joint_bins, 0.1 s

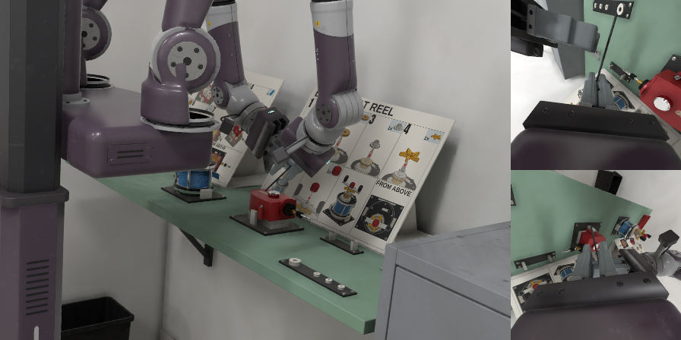R joints 28 7 59 103 62 51 -111, 318 -151 151, 10 72 -69, -48 64 60, 16. L joints -24 19 57 93 120 52 -92, 377 -121 153, 18 -83 -52, 12 54 -83, 6. Torso joints 710. Base. Camera -616 -1271 511, 59 77 -24, 80 -59 8

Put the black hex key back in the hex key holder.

125 129 130 127 131 127 127 44 128 128 128 128 128 128 128 0 128 128 128 128
